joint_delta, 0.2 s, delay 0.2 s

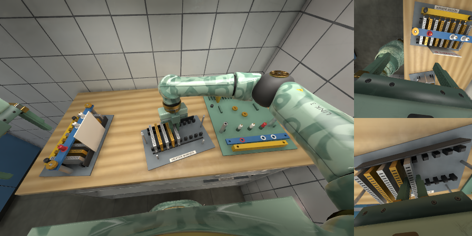R joints 89 13 -96 87 122 -104 93, 441 -24 58, -17 -4 -98, 23 -97 0, 17. L joints 63 85 -31 139 156 -136 6, 301 344 248, 1 0 -100, 98 -18 1, 110. Torso joints 309. Base. Camera 152 -7 517, 61 -6 -79, -10 -100 0

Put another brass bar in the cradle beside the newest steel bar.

R559528522518576448514500 L503498500500504496505500 B500500500
